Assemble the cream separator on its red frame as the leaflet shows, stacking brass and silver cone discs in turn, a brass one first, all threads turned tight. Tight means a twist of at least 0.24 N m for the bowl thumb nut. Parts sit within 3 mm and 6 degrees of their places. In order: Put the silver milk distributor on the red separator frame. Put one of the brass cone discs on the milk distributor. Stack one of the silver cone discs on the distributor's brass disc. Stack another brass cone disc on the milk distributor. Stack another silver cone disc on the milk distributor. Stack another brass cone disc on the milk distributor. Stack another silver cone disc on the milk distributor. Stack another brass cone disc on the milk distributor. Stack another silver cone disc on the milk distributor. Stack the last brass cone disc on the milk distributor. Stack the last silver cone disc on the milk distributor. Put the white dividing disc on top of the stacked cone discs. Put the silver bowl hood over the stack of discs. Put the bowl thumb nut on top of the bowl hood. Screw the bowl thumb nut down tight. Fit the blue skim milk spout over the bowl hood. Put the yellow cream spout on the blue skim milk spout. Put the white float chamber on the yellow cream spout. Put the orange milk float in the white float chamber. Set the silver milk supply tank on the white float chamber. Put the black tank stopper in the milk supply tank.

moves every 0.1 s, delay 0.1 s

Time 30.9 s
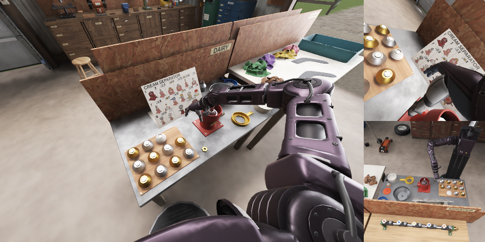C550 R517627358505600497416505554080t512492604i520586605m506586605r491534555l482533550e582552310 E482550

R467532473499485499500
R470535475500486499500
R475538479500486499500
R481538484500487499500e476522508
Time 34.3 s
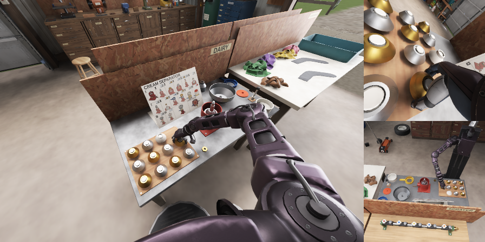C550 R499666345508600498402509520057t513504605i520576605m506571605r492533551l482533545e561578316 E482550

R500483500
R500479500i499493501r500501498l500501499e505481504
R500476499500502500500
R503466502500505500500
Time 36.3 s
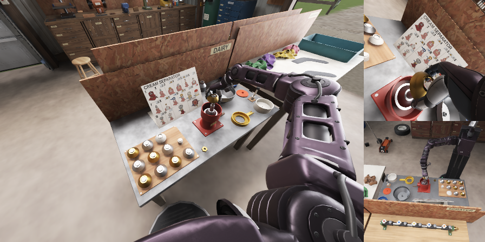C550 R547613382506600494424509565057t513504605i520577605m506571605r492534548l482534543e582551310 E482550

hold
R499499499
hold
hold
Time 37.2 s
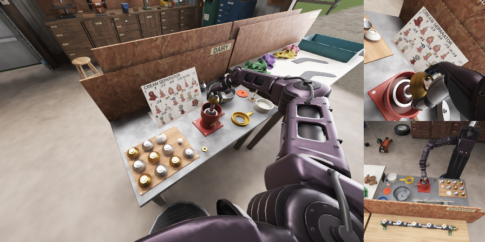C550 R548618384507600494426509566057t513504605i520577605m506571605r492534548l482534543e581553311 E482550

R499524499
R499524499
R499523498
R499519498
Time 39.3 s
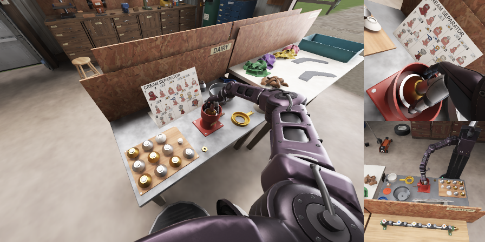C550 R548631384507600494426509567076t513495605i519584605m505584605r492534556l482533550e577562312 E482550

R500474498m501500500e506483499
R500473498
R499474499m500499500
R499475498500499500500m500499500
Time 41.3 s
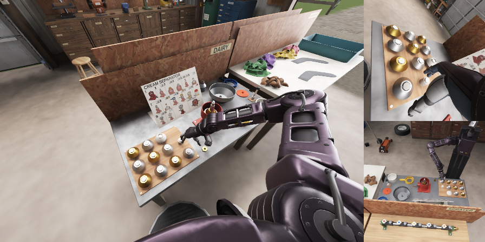C550 R513645328508600498404509526080t513492604i520587605m505586605r492534556l482533550e584559308 E482550

R495525492500495500500
R498513497
R500505499
hold
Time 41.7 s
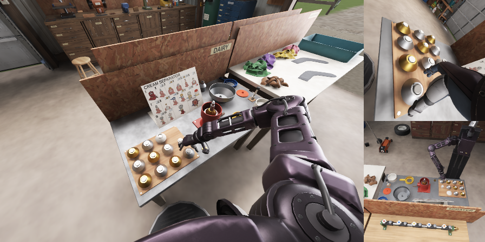C550 R512654325509600498402509520080t513492604i520587605m505586605r492534556l482533550e580566310 E482550

hold
R499508500
R499518500
R499522500
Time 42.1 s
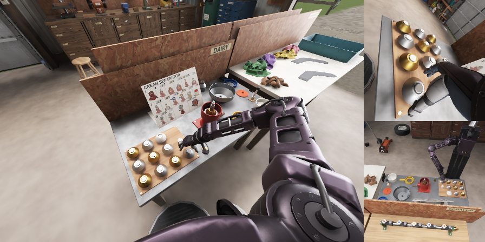C550 R512658326509600498402509520080t513492604i520587605m505586605r492534556l482533550e578568311 E482550

R500521500
R500517499
R500511499
R499505500501500500500
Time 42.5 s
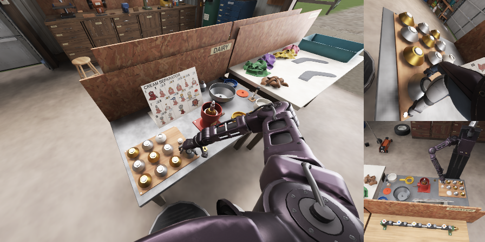C550 R512666326509600498402509520080t513492604i520587605m505586605r492534556l482533550e576573311 E482550

R499502499
hold
Rt500506500i500494500m500494500
Rt500512500i500488500m500488500
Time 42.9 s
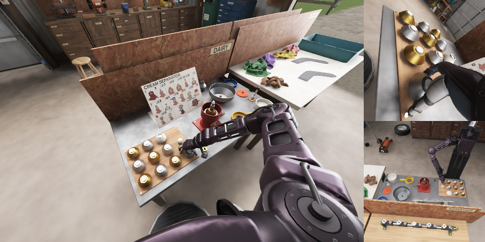C550 R512666326508600499402508520080t513492604i520586605m505586605r492534556l482533550e576574311 E482550

Rt500512500i500488500m500487500
Rt500511500i500489500m500488500
Rt500502500i501500500m500501500
Rt501506501i500499501m500501500r500500498l501500499
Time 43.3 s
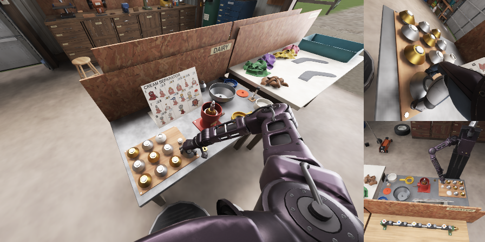C550 R512666326509600499402509520059t512502604i520575605m505572605r492534556l482533550e576574311 E482550

Rt501511501i499497501m499500500l501500498
Ri499494501m500497500r500500497
Rt501512500i499491500m500496500l500500498
Rr500500498l500500498
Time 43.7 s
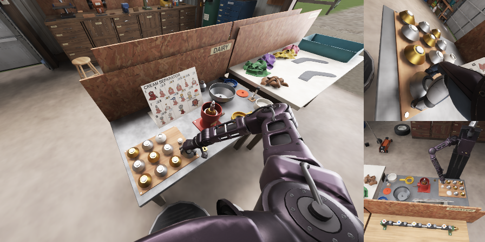C550 R512666326509600499402509520059t513504605i520578606m505573605r492534553l483533548e576574311 E482550

Ri499491500r500500498
Rr500500498l500500498
hold
R499498499t501512500r500500498l500501498
R499492499
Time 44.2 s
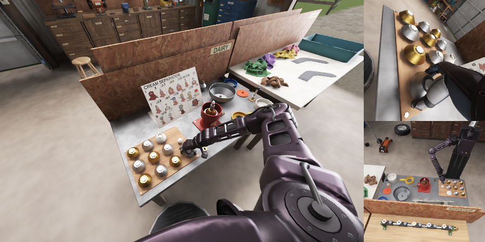C550 R512666326509600499402509520057t513504605i520576605m505571605r492533551l482533545e576573311 E482550

R499484500
R499480500r500501498l500501498
R500479499500501500500
R502472502500503500500e510481498
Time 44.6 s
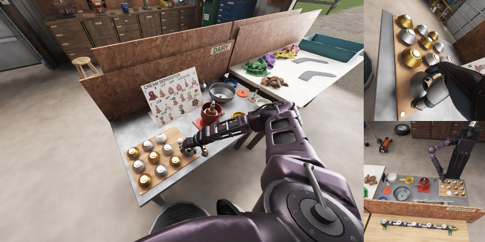C550 R512661326509600499402509520057t513504605i520576605m505571605r492534549l482534544e578570310 E482550

R505463507500506500500
R509458514500508500500r499501499
R513457521499508500500e519479489
R516459527499508500500
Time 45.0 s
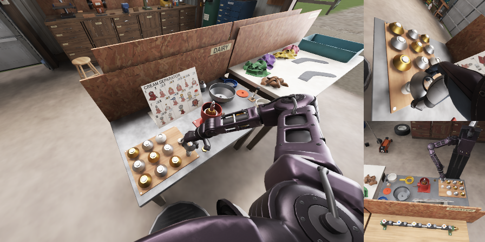C550 R514647329508600498404508528057t513504605i520576605m505571605r492534547l482535543e584561308 E482550

R519463529500508500500
R520466532500509500500
R521469534500509500500
R523472536500509500500
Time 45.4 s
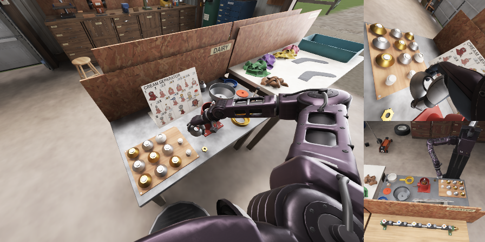C550 R522630342507600497409508540057t513504605i520576605m505571605r491535547l482535543e590554304 E482550

R524473538500509499500
R524476539500508499500
R524478540500508500500
R526481541501509500500
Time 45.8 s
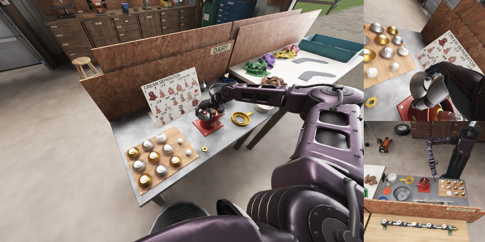C550 R532619358507600495414509551057t513504605i520576605m505571605r491535547l482535543e591552303 E482550

R526485540501509499500e488497510
R525490538500508499500e484497513
R522496534500507500500e483503514
R515504524501506499500t501512499i500491500m500497499r500501500
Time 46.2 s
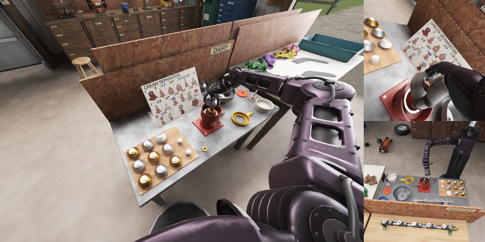C550 R544612376506600494421509561056t513504605i520575605m505571605r491535547l482535543e586551307 E482550

R509510514501504499500
R504507506501502499500
hold
hold
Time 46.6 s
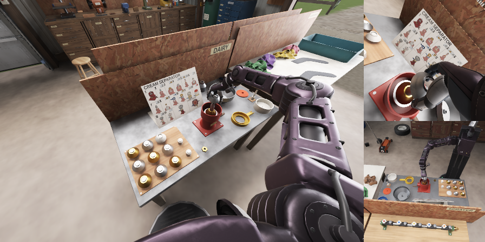C550 R548615384506600494425509566055t513504604i520574605m505570604r491536547l482535543e581553310 E482550

hold
hold
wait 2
R498509498
R498518498
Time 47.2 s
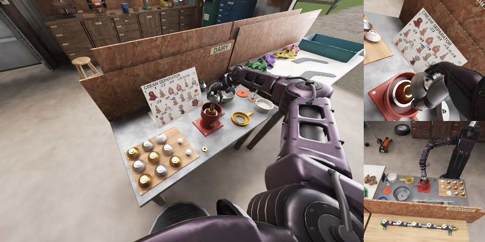C550 R549615384506600494425509566055t513504604i520574605m505570604r491536547l482535543e582553310 E482550

R498523499
R499524499
R499524499
R499523499
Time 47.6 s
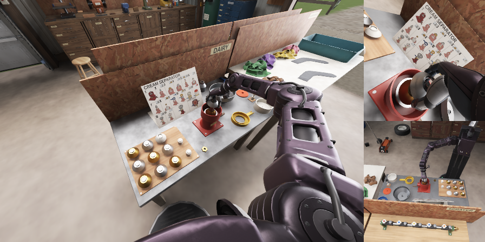C550 R548624384506600494425509566055t513504604i520574605m505570604r491536547l482535543e580558311 E482550

R499520498
R499514498t501510500i499495500m500499500
R499508499t500503500i500498500m500500501
R499504499t500499500i500501500m500501500
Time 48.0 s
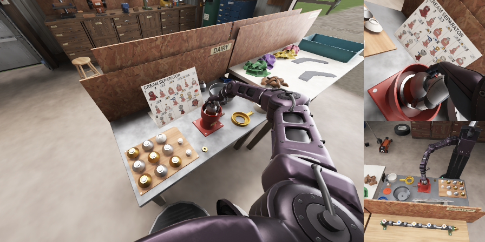C550 R548633383506600494425509566055t513504604i520574605m505570604r491536547l482535543e578563312 E482550

R499502499t500497500i500503500m500503500
R498502500t500495500i500505500m500505499
R498502500t500490500i500507501m500512501r500500503l500499503
R498502499t500492500i500507500r500499503
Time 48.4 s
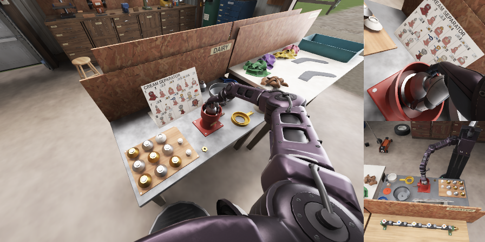C550 R548635384506600494425509566062t513501604i520578605m505573604r491536547l482535543e577565312 E482550

Rt500497500i500503500r500498506l501498505
Rr500499503l500500503
Rm500502499r500500503l500500503
Rm500502499r500500502l500500501
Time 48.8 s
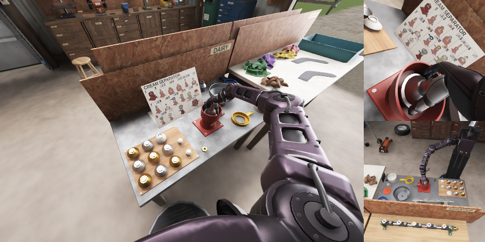C550 R548636384506600494425509566076t513494604i520584605m505582606r492534552l482533547e576565312 E482550

Rm500503499l500500501
Rr500500502l500500501
R499498499
R499490499m501503500r500500501
R499481499m501504500
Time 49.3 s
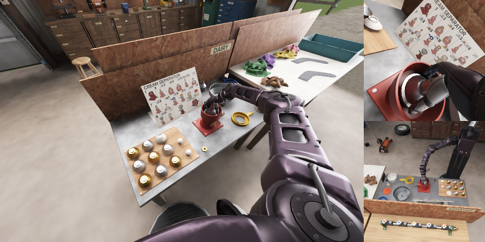C550 R548635384507600494425509566076t513495604i520583605m505583605r492534555l482534549e576565312 E482550

R499476499e506484499
R500475499m499500500
R500474499m499498500
R500474499
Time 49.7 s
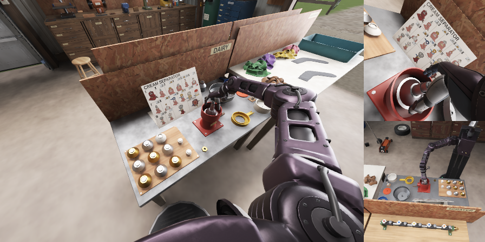C550 R548625384507600495425509566077t513495604i520583605m505586605r492534555l482534549e579559312 E482550

R499475498
R498477497t500497500i500503500m500502500
R492484489500498500500
R484492479500496500500
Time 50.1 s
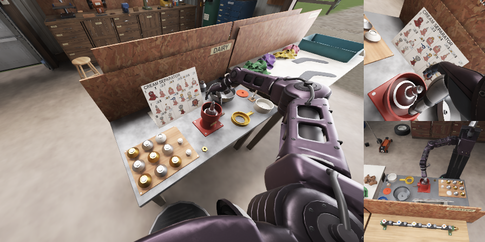C550 R547615383507600495425509566080t513493604i520586605m505585605r492534555l482534549e581554311 E482550

R476499469500494500500
R470504461500493500500
R466507457500493500500
R466509457499492501500
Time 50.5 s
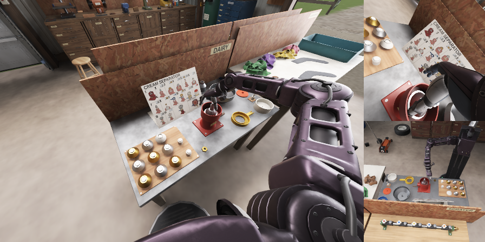C550 R536616369507600496420509559080t513492604i520586605m505586605r492534555l482534549e587552306 E482550

R466512457499492501500
R467514458499492500500
R467515458500492500500
R468516458500492500500
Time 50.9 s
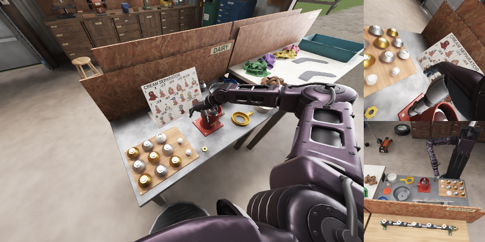C550 R521622349508600496413509548080t513492604i520586605m505586605r492534555l482534549e589553305 E482550

R468518459499492500500e488496511
R468520459499492500500e483497514
R468521460500492500500
R469524461500492501500
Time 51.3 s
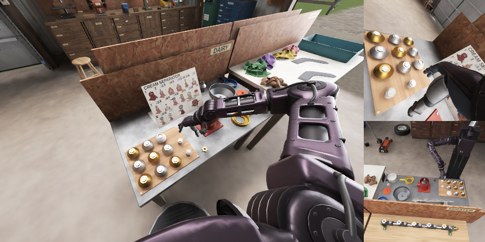C550 R509630334509600497408509538080t513492604i520586605m505586605r492534555l482534549e584552309 E482550

R471526463500492501500
R473530465500492500500
R476535469500493500500
R480537475500493500500
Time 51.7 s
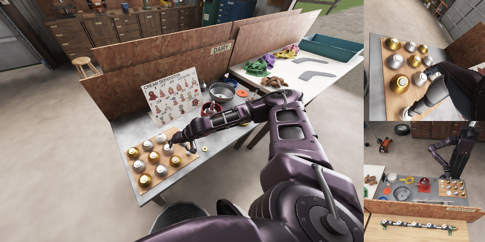C550 R497642319509600498404509527080t513492604i520586605m505586605r492534555l482534549e576562313 E482550

R488532484500495500500
R494523492500496501500
R498512497
hold
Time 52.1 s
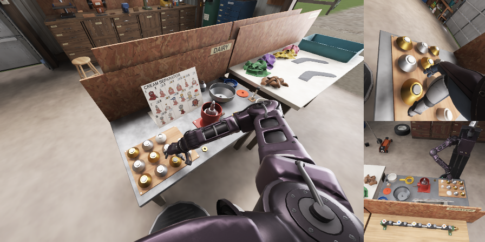C550 R493654313508600498402509520080t513492604i520586605m505586605r492534555l482534549e569573314 E482550

hold
hold
R500509500
R500519501500500499500
R500523500
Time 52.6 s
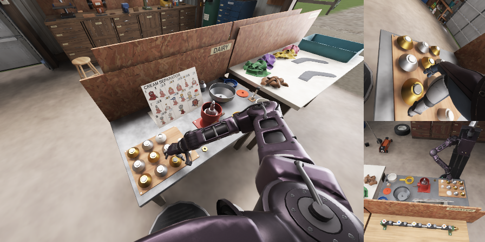C550 R493656313508600498402508520080t513492604i520586605m505586605r492534555l482534549e569575314 E482550

R499521500
R499518499
R500512499
R500506499
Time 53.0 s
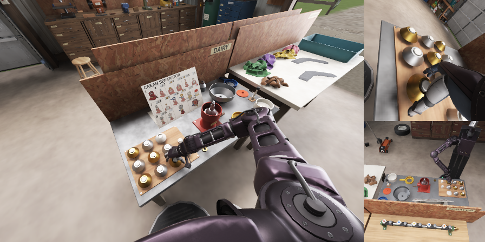C550 R493665314509600498402509520080t513492604i520586605m505586605r492534555l482534549e566581313 E482550

hold
hold
Rt500507500i500494500m500493500l501499501
Rt500514500i500488500m500487500
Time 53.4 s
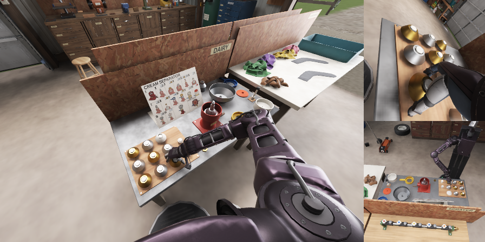C550 R493666314508600498402509520080t513492604i520586605m505586605r492534555l482534549e566582313 E482550

Rt500514500i500488500
Rt500512500i500489500m500487500
Rt500503501i499500501m500501501
Rt500507501i499498501m500503501r500500498l500500498
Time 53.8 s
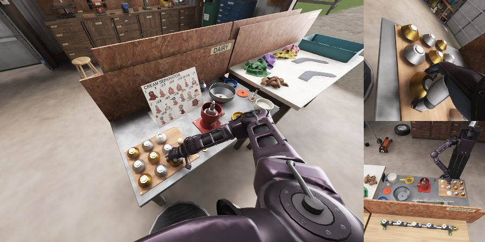C550 R493666314509600498402509520058t512503604i521576605m505571605r492534555l482533550e566582312 E482550

Rt501513501i499495501m500503500
Rr500500497l501500498
Rt501513500i499491500m500498500l501500498
Rt501511500i499492500m500496500r500500498
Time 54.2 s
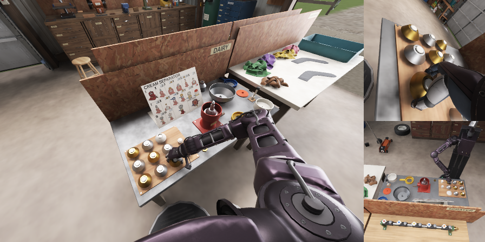C550 R493666314509600498402509520059t513504605i520577606m505574605r492534553l483533548e566582313 E482550

Rr500500498l500500498
Rt501512500r500500498l500500498
hold
R499499500m500500499r500500498l500500498
R499492500e501493502
